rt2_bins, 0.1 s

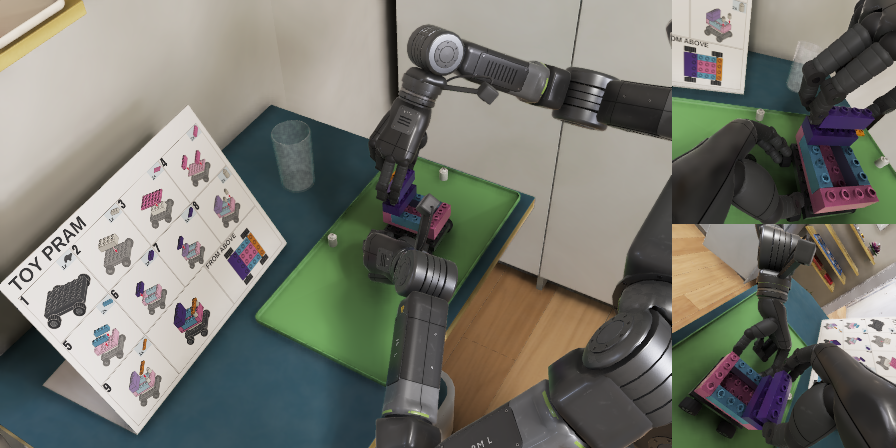R 501 -52 129, 16 2 -99, -11 99 0, 58, tips 15 11 124, 24 84 125, 7 84 125, -10 42 56, -22 42 51. L 466 -4 41, 9 -77 -64, -97 -20 11, 45, tips 15 -17 124, 24 -77 125, 6 -76 125, -10 -40 66, -21 -39 59. Base. Camera -26 767 1034, 44 -54 -71, -82 -57 -8

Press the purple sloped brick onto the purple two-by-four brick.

0 128 128 128 128 128 128 140 128 128 128 128 128 128 128 128 128 128 128 128 128 128 128 128 128 128 128 128 128 138 128 128 128 128 128 128 128 128 128 128 128 128 128 128 128 128 128 128
